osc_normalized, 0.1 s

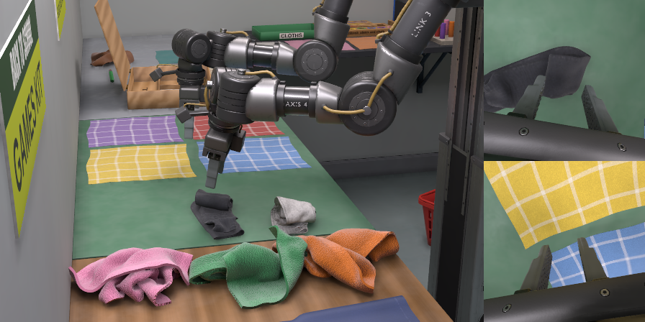R 491 -313 887, 6 -1 -100, -17 -99 0, 36. L 477 -20 882, 13 -26 -96, -42 -89 18, 50. Base. Camera 705 1404 1437, -18 -92 -34, -98 20 -1

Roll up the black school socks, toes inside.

[0.000, 0.000, 0.000, 0.000, 0.000, 0.000, 0.35, -0.002, -0.016, 0.005, 0.073, -0.033, 0.006, 0.01, 0.000, 0.000, 0.000]
